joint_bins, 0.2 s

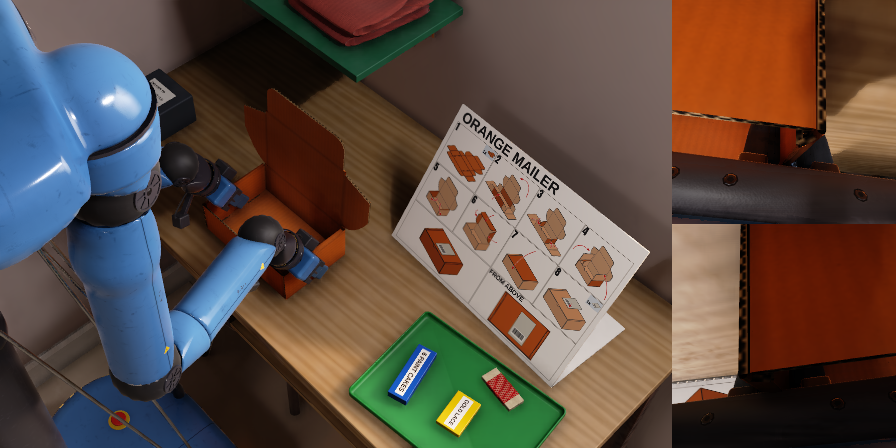R joints -20 -11 95 -12 -55 24, 456 -117 25, 52 1 -86, -2 100 0, 13. L joints -24 -11 97 -17 -58 30, 451 108 33, 53 3 -85, -1 100 3, 12. Torso joints 734. Base. Camera -182 -870 1381, 42 46 -78, 74 -68 0

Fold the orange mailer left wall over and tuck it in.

128 128 128 128 128 128 25 129 128 125 129 132 127 28 128 128 128 128
